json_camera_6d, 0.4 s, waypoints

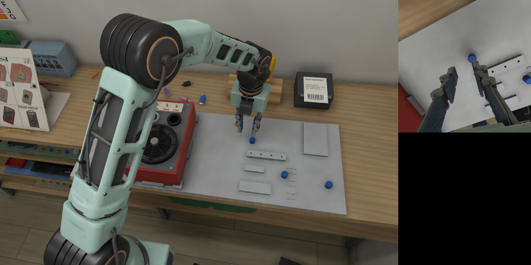R 152 -15 935, 8 57 82, 93 24 -26, 32. Base. Camera 862, -9 -56 -82
{"arm": {"position": [0.152, -0.015, 0.935], "rotation": [0.348, -0.785, 0.513, 0.934, 0.241, -0.264], "gripper": 0.032}, "base": [0.000, 0.000, 0.000]}

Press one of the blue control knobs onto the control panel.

{"arm": {"position": [0.172, -0.003, 0.948], "rotation": [0.348, -0.788, 0.507, 0.933, 0.239, -0.269], "gripper": 0.032}, "base": [0.000, 0.000, 0.000]}
